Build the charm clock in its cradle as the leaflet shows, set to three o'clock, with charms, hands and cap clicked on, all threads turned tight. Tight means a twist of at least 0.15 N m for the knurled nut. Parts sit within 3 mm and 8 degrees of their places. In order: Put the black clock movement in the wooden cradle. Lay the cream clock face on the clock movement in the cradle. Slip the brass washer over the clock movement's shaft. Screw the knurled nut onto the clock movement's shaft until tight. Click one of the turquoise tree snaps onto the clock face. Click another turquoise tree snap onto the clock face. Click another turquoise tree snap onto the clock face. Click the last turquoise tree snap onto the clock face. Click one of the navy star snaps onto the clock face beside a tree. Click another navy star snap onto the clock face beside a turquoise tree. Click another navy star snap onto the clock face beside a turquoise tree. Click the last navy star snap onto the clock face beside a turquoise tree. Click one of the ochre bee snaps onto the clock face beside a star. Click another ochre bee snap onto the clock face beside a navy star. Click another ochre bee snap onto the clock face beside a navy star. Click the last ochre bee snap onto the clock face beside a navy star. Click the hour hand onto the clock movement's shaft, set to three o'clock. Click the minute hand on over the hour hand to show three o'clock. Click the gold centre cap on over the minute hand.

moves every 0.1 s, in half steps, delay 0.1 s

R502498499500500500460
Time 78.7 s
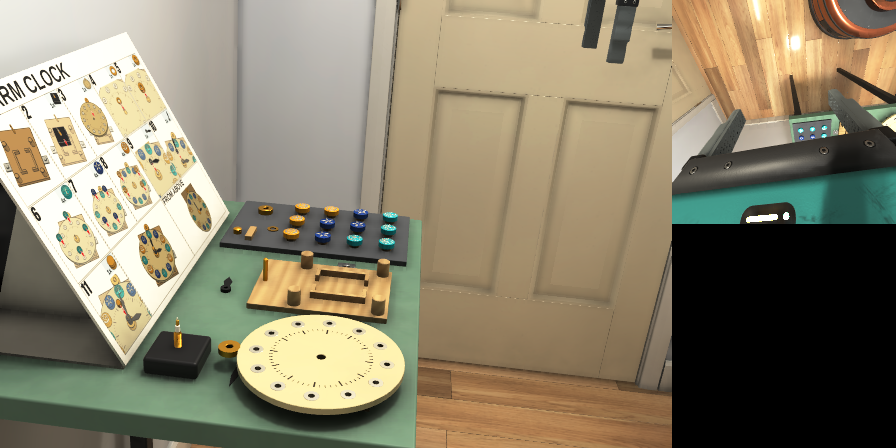C523 R591535515500600500497500400110

R496494493
R483490484
R461488466500500502500
R437490448501500504500
R411498427500502508500
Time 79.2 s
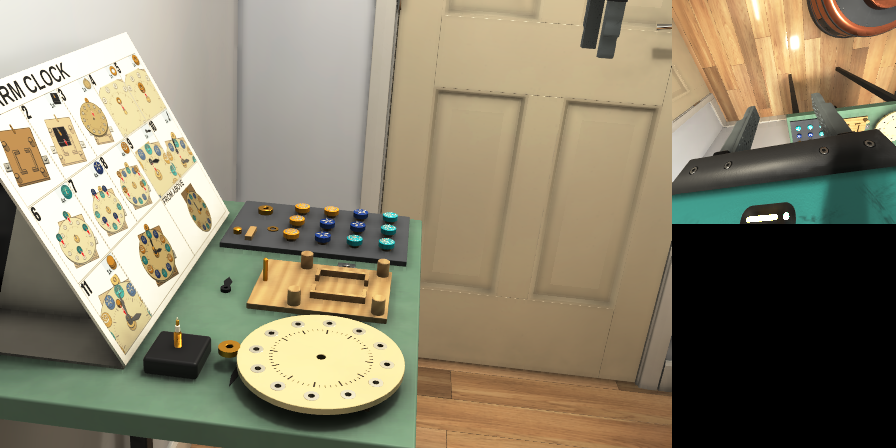C523 R586534510500600500497500400070

R390502411501502513500
R378508402500502516500
R372512399502502519500
R370518399500502518500
R370520399500502518500
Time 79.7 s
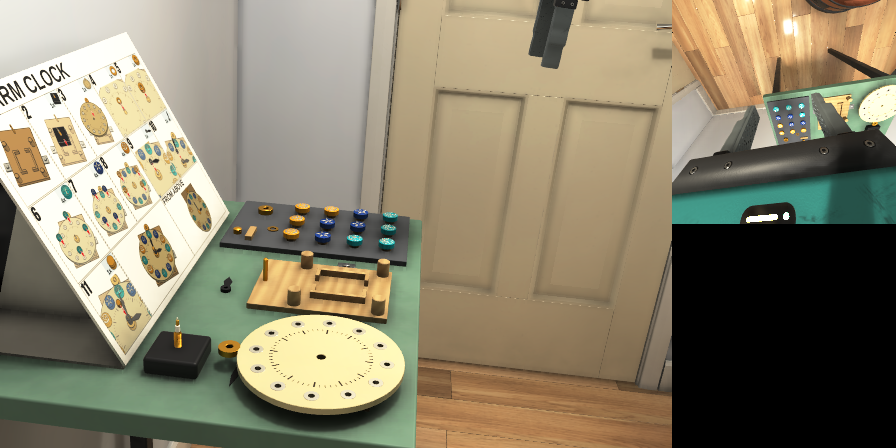C523 R560536491490599501495500400070

R370524399500502518500
R370526399502502519500
R372528399502504519500
R372530401502504519500
R372534401500502518500
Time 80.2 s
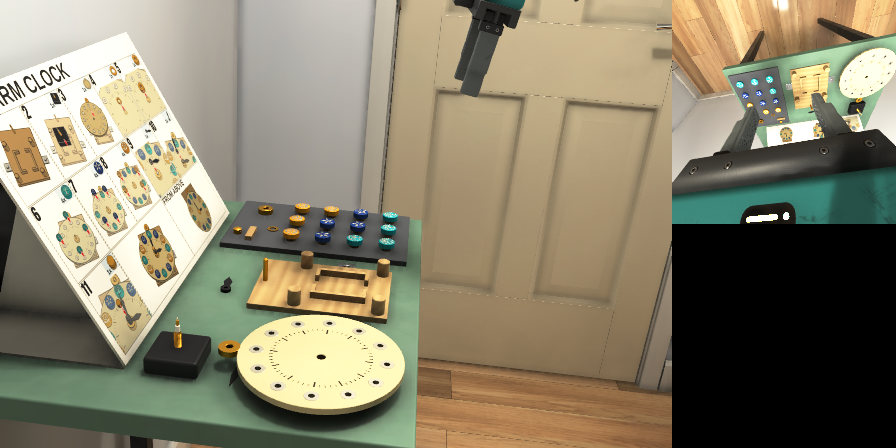C523 R533542470478598502493501400070

R374538401500502518500
R374542401500502518500
R376546402500502518500
R375550404502502519500
R377554404502502519500
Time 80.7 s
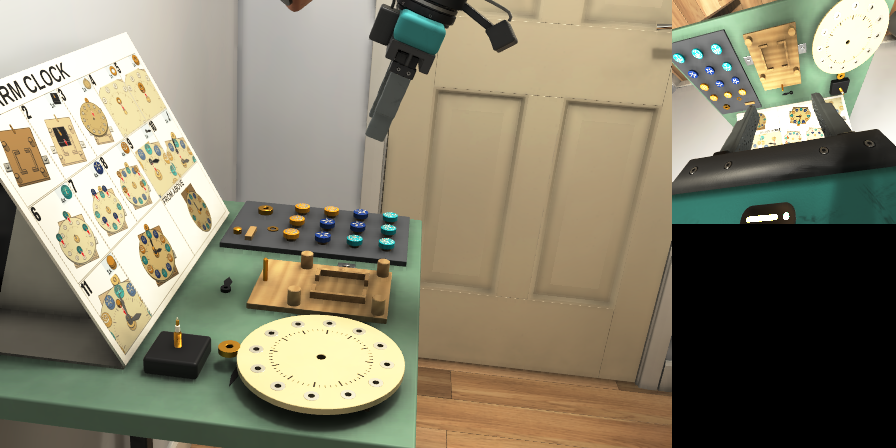C523 R506552450467594503491500400070

R379558407501502521500
R381564407500502518500
R382572410500502518500
R385576412502502519500
R396582419502502519500
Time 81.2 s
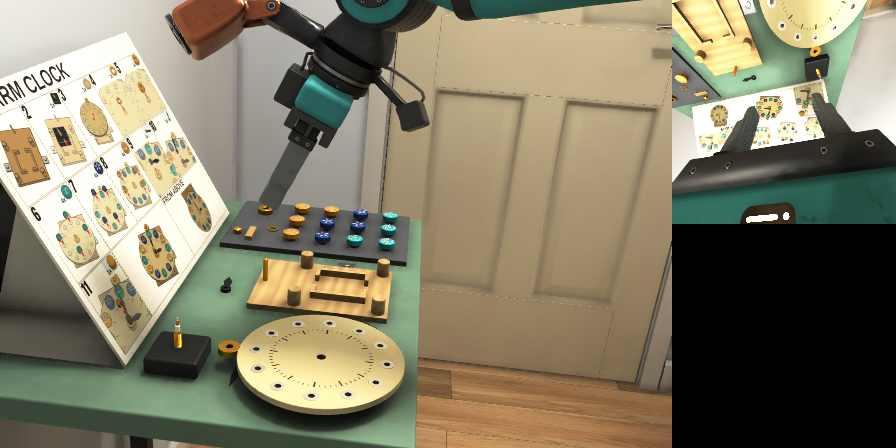C523 R480566431456590505489500401070

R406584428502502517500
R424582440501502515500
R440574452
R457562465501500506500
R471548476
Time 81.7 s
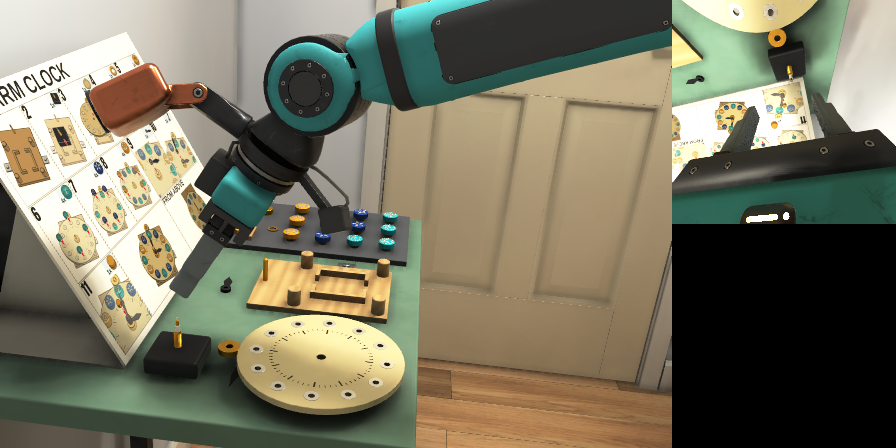C523 R464583418448585507488500401070

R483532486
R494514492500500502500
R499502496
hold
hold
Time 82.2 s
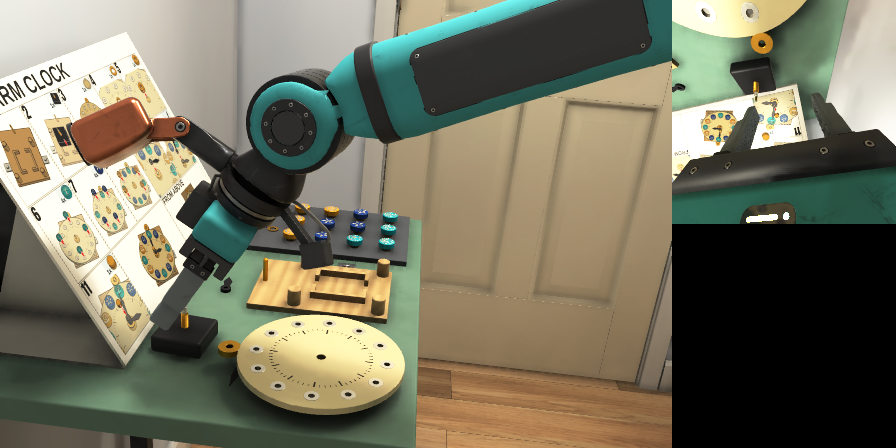C523 R461587416447585507488500401070

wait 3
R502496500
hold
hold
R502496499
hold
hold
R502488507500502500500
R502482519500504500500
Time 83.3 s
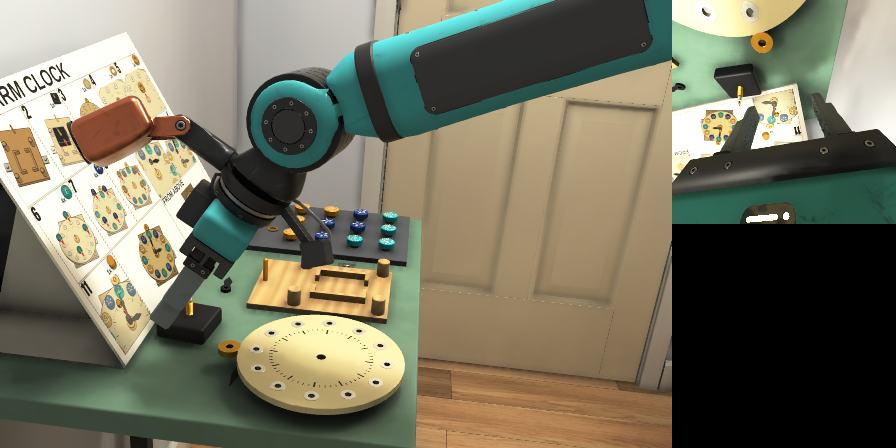C523 R461587417448585507488500401070

R500482543500508500500
R499490562500512500500
R499502572500514500500
R500510566500514500500
R500514551500510500500
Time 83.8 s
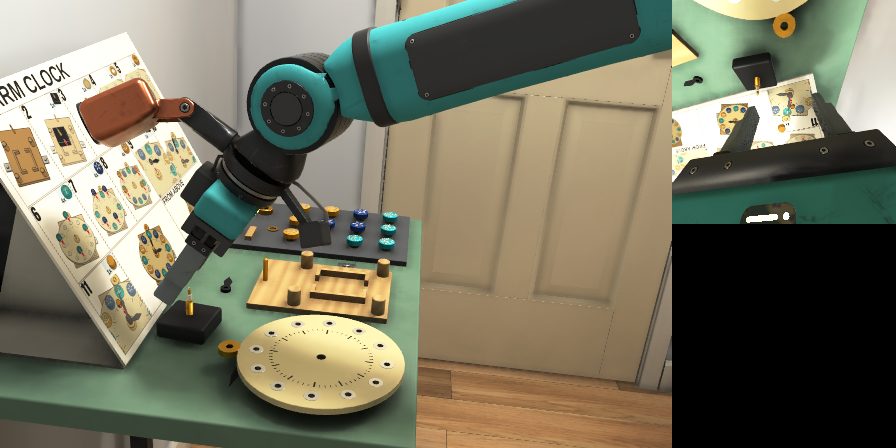C523 R461585427448585510481500402070

R500512535502508500500
R502508519
R502502509
hold
hold
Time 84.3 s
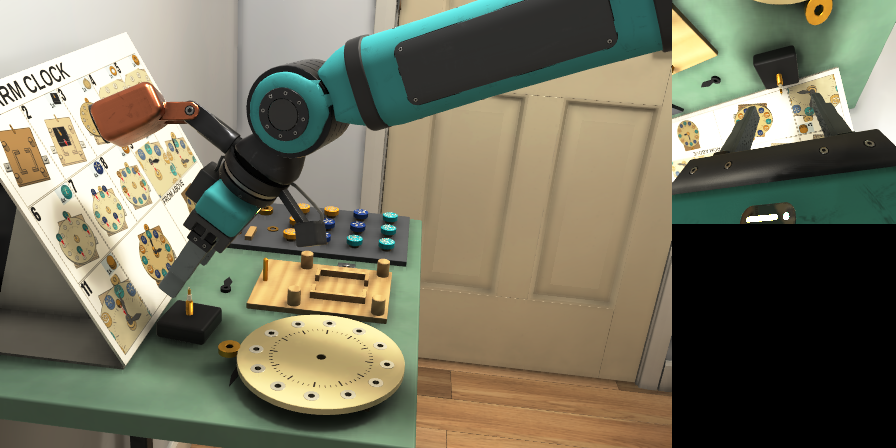C523 R461588433449585513477500403070

hold
R500518498
R500538498
R500556498
R502558499
R502548499
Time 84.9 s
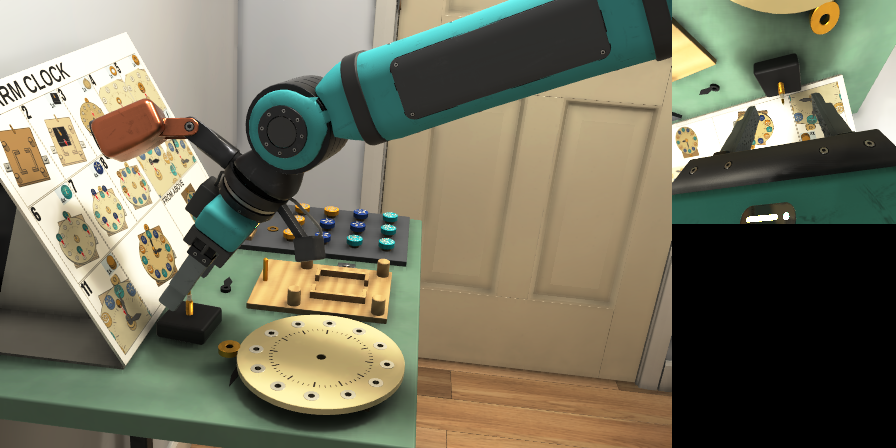C523 R461594433449585513477500403070

R502536499
R502520499
hold
R502500499500502500500
hold
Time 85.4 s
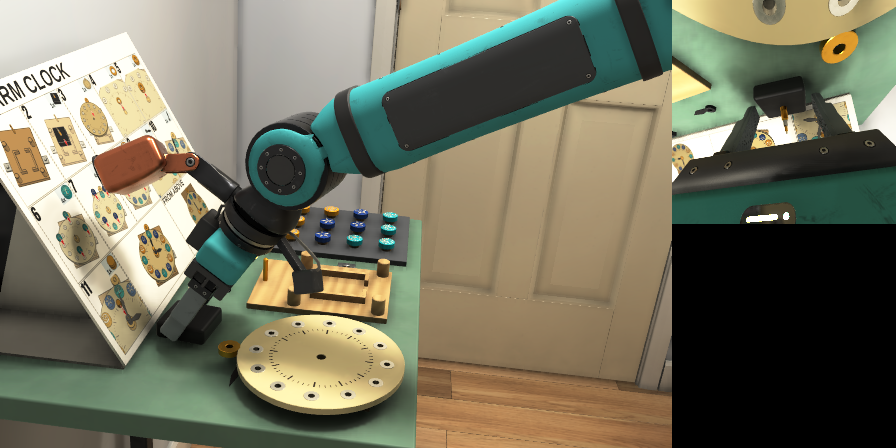C523 R461601433449585513477500403070

hold
hold
R500496500500500500460
R502496500500500500460
R502498500500500500460
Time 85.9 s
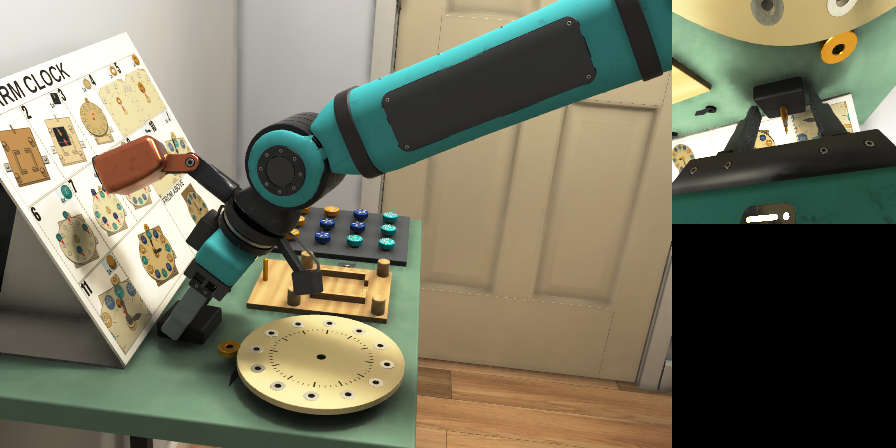C523 R461601433449585513476500403055

R502498499500500502490
R502496499500500502490
R508484502500500500490
R517472508
R536456521500496498500
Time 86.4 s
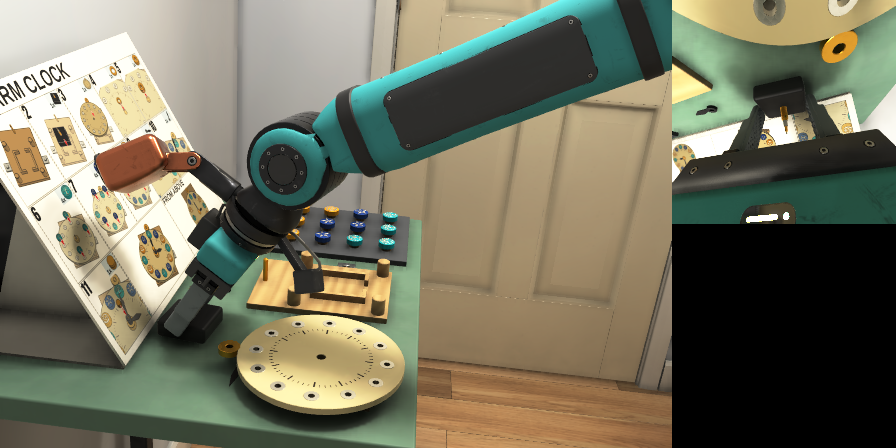C523 R462599434449585513476500403054

R556448532502494499500
R583448547503492497500
R601454559503492497500
R615464567503492495500
R618476572503490495500
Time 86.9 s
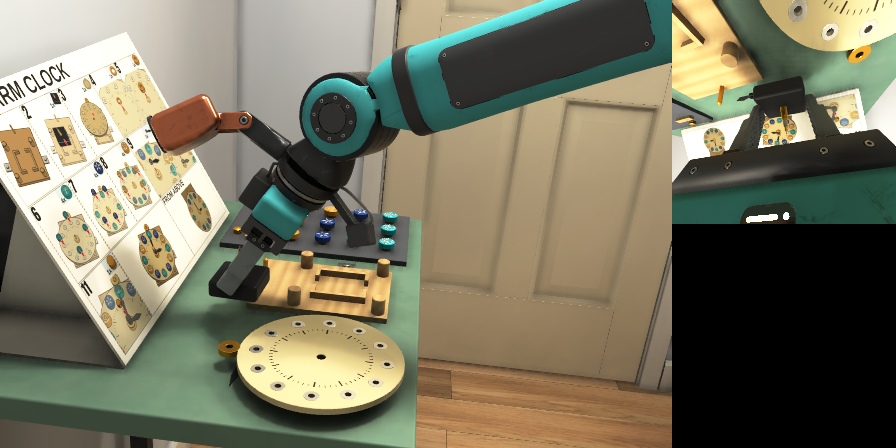C523 R478590444450586511481502402054

R613492567503492495500
R603506560503492497500
R585516549503494497500
R567524539503494497500
R549526528
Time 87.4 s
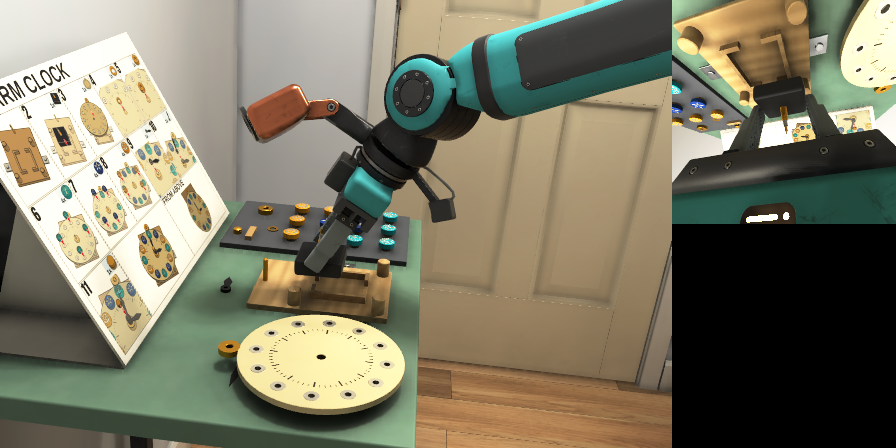C523 R499591456451587510487504401054

R533524518
R518516509
hold
hold
hold
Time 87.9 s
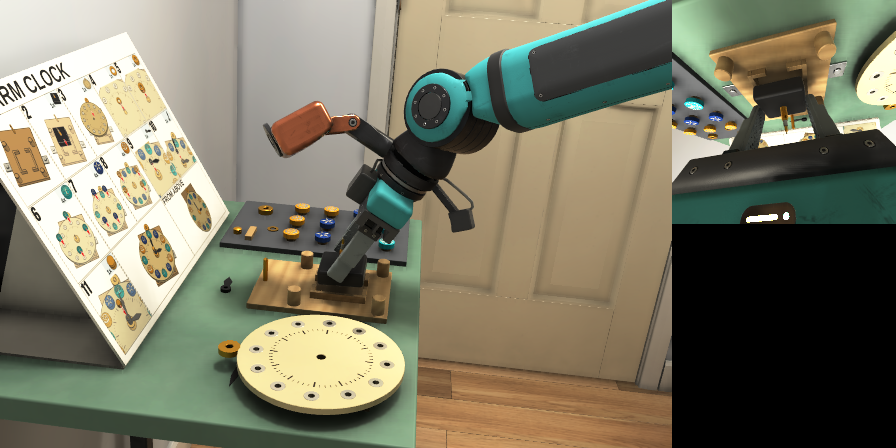C523 R503595459452587510488505401054

hold
R502500500
R502504499500498500500
R502506499
R500506498
R499504498
R499502498
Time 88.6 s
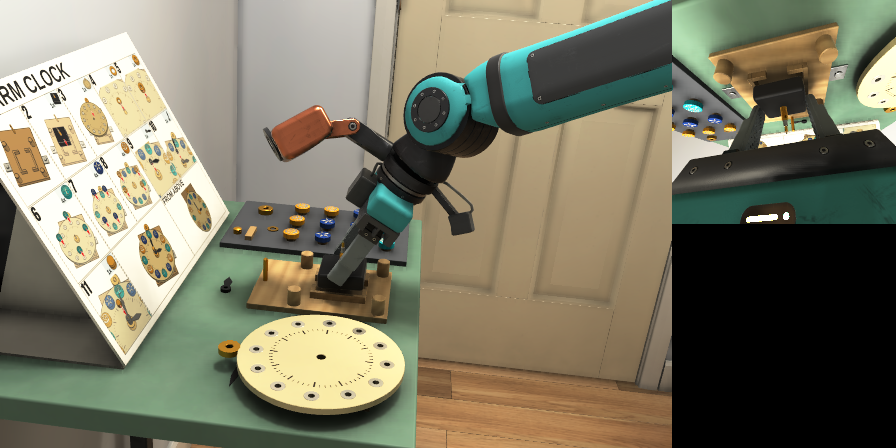C523 R503596459452587509489505401054

R499502496498500501500
R500502498497500505500
R502504499494500507500
R504504501494500509500
R504506501
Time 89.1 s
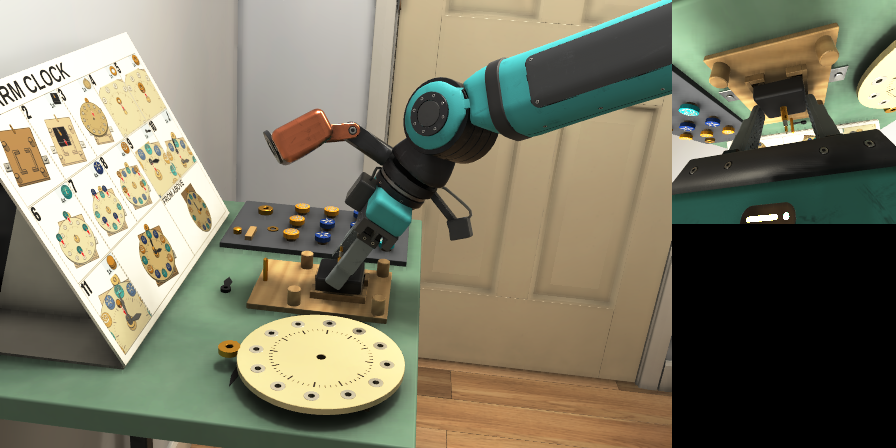C523 R503597459449586508489502401054

R504506499
R502504499
hold
hold
hold
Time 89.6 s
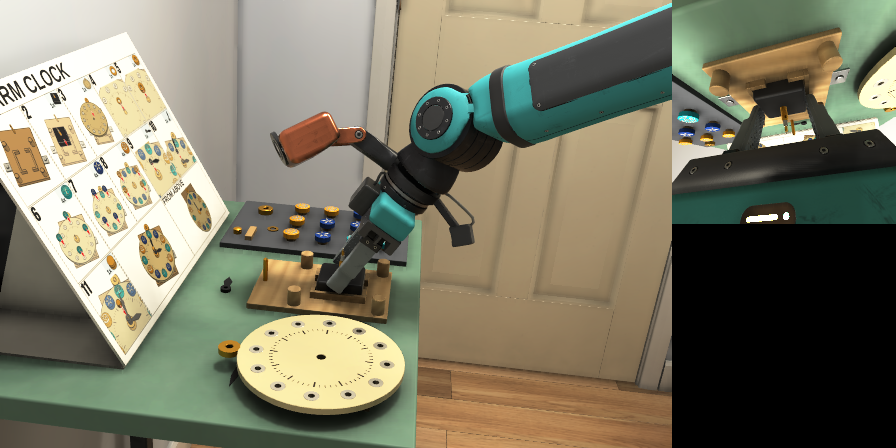C523 R503599459448585506489500401054

R502498499500500500515
hold
hold
hold
R500494498
R500478498
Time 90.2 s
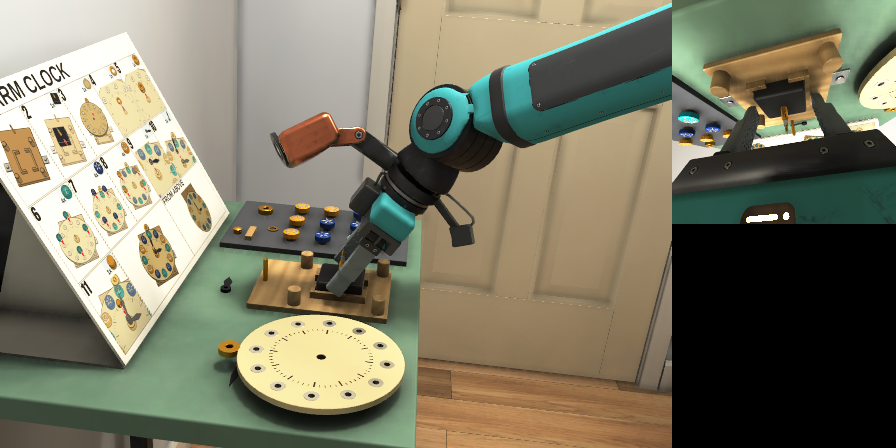C523 R503599459448585506489500401069

R499460496
R489440479501500496500
R474430457500500492500
R450438424498500483500
R432456399496500474500
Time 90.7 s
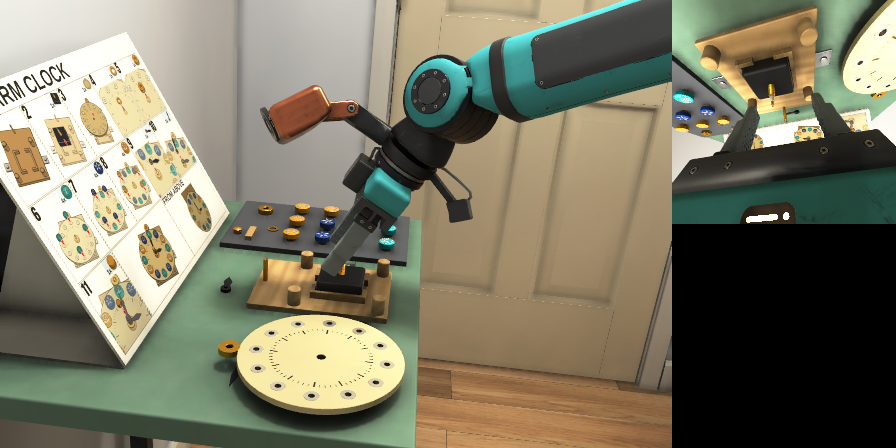C523 R499588453452587506489500401069

R418480379495500468500
R413498374496500466500
R421516378495500468500
R428528390496500472500
R442536408495500476500
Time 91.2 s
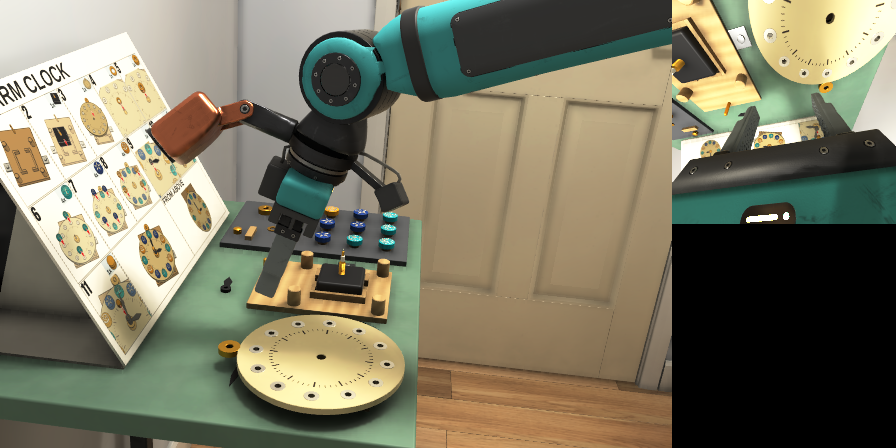C523 R482588428473596504488501401069

R454538427496500481500
R468536447497500487500
R478530464
R488518481
hold
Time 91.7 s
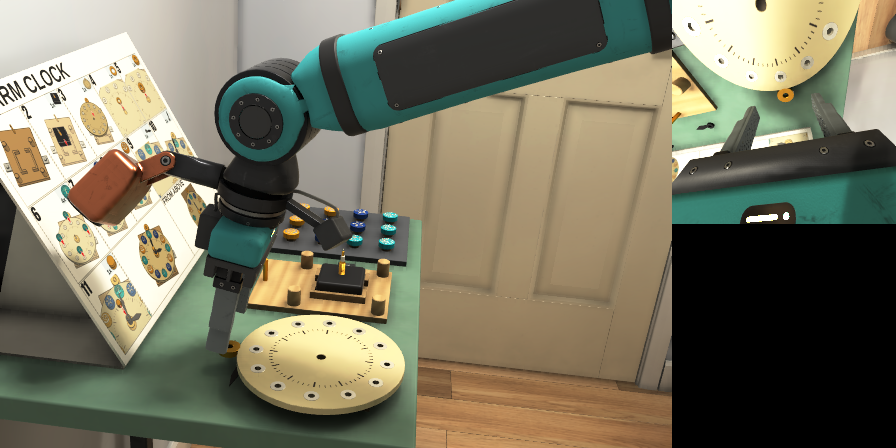C523 R474595417483598503488501401069

R500500498
hold
hold
R502508499500500500460
R502520499
R502530499
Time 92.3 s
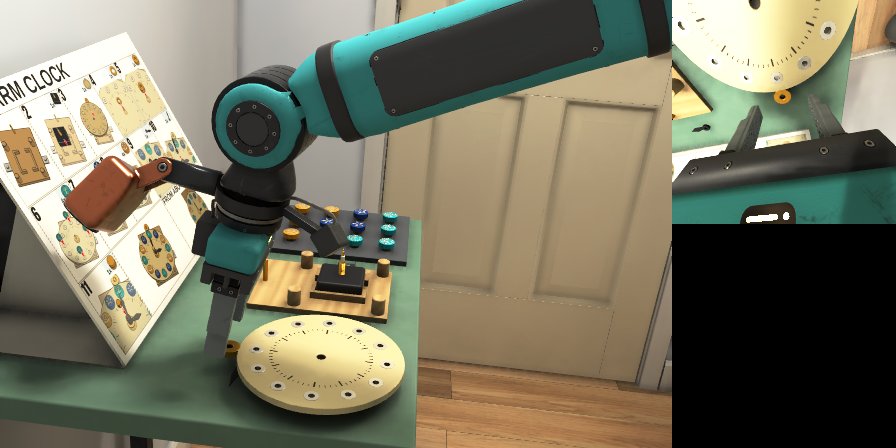C523 R474597417483598502488500401040

R502532499
R506522499
R511510498
hold
hold
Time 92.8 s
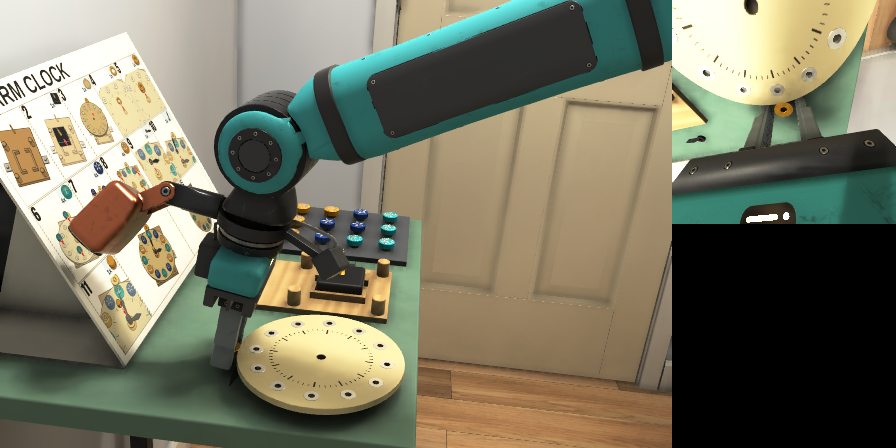C523 R475602417483598502488500401029

hold
hold
R502498499500500500470
hold
hold
hold
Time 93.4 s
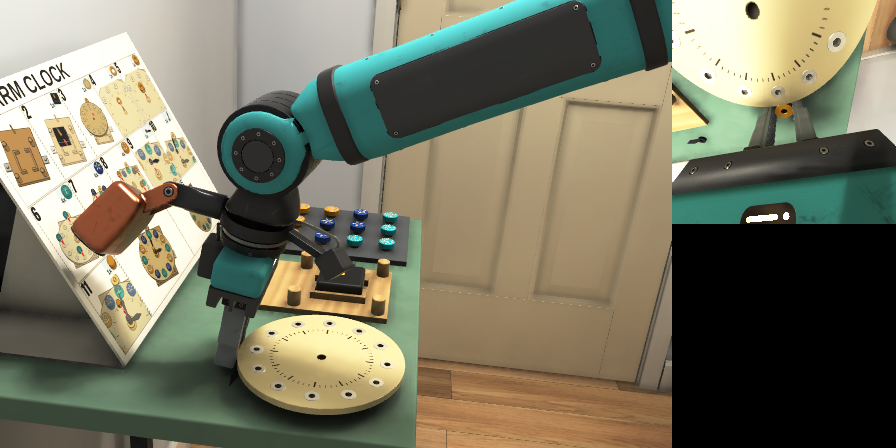C523 R475602416483598502488500401022

R502490500499500498500
R502476500499500494500
R504456499499500487500
R507436498498500481500
R507416504499498479500
R506402516498498483500
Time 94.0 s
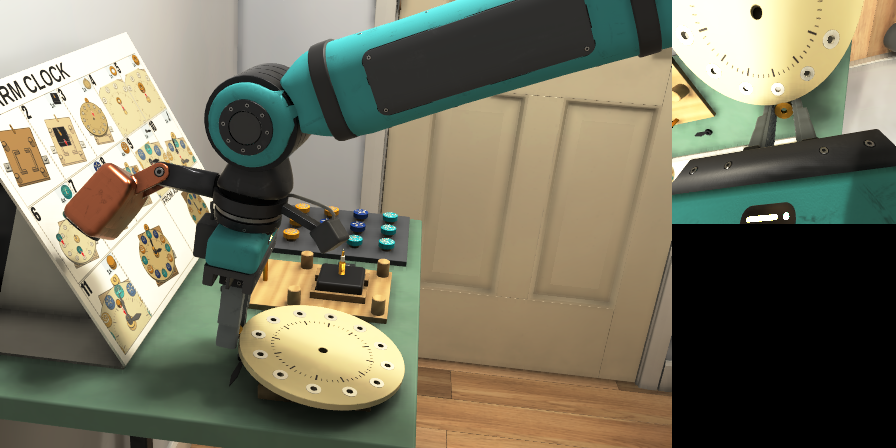C523 R476593416492600501488500401022

R508410545498500489500
R511438581
R514470611
R515492625
R514498627
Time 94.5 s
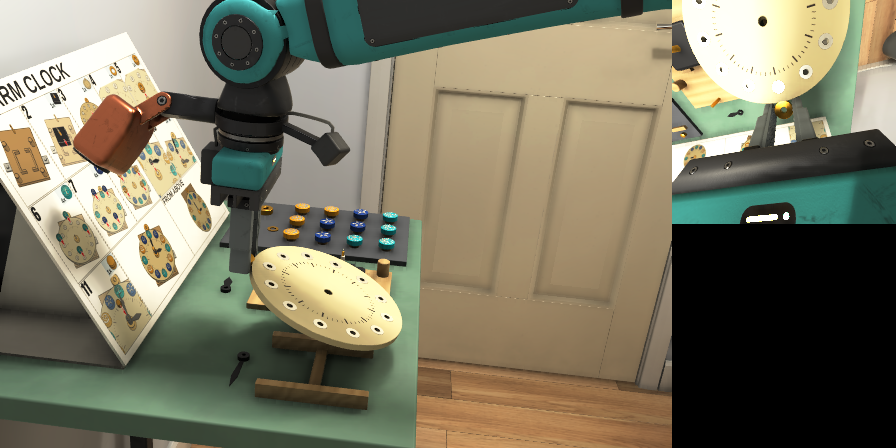C523 R478581433496600500488499401022

R513500623
R512498612
R511498597
R510498577
R509498558
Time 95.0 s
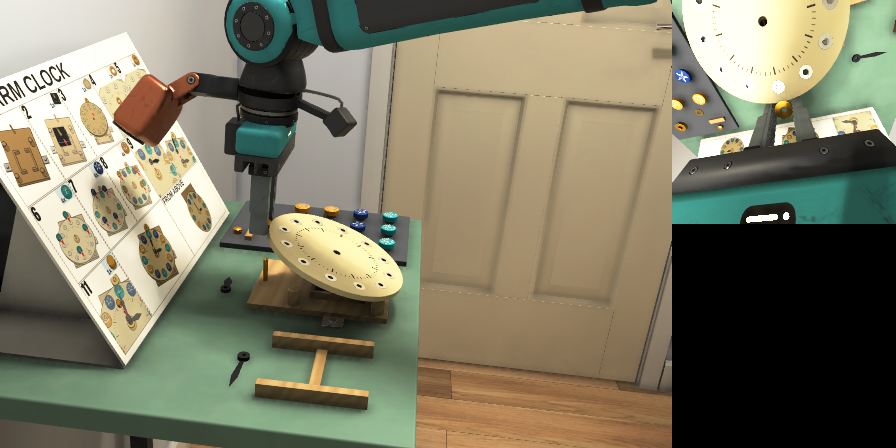C523 R480581456496600500488500401022

R506498536
R504498517
hold
hold
hold
hold
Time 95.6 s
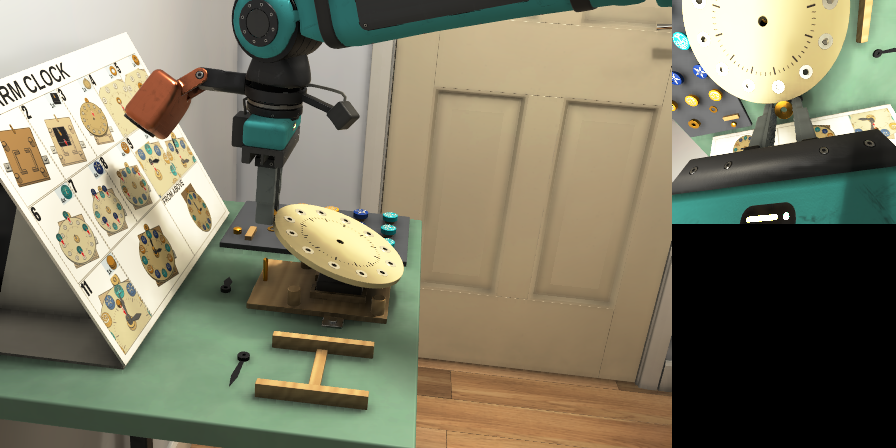C523 R481582461496600501488500401022

R502498499499500494500
R502498499499500487500
R502502499498500483500
R503504497498500481500
R505506497498500481500
R505508497498500483500
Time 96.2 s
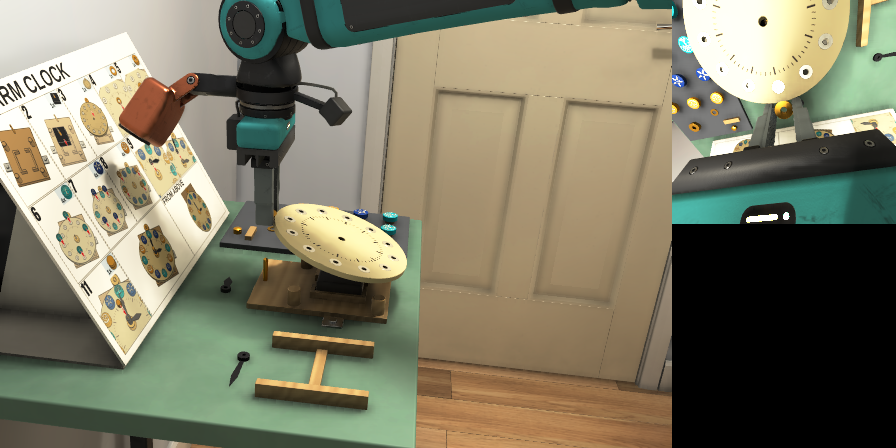C523 R481582461505600499488500401022

hold
hold
R502498499500500498500
hold
hold
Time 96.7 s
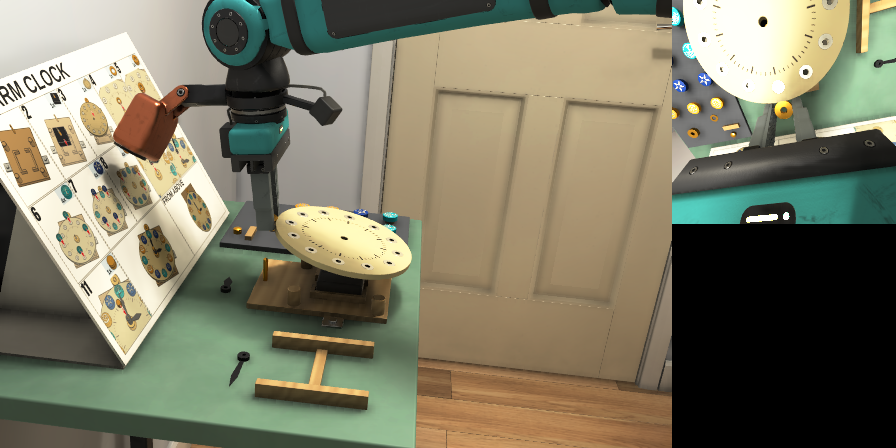C523 R481584461511599499488500401022

R500502498
R503506497
R503512497
R502514499
R502514499
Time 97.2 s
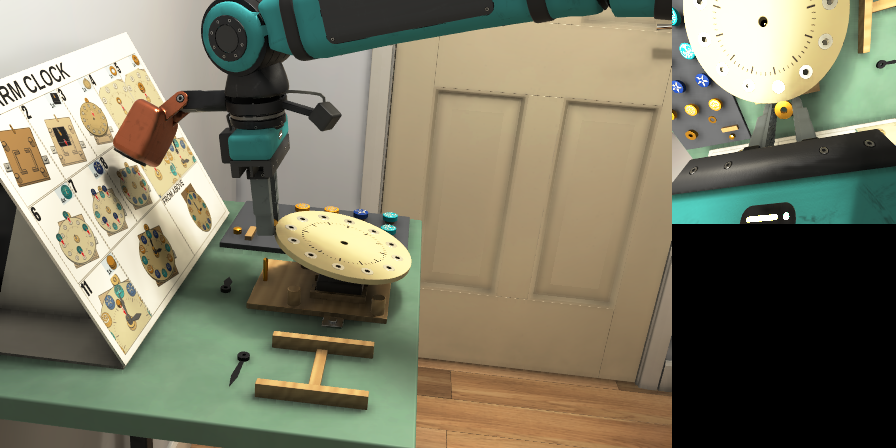C523 R482586461511599499488500401022

R502516499
R502514499
R502512499
R502508499
R502506499
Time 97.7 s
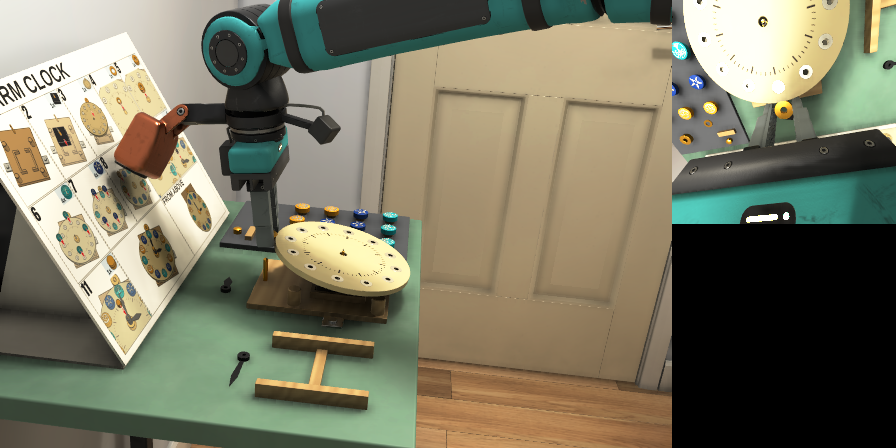C523 R482590461512599499488500401022

R500504498
R500506498
R499512498499500504500
R499516498500500508500
R499520498502500511500
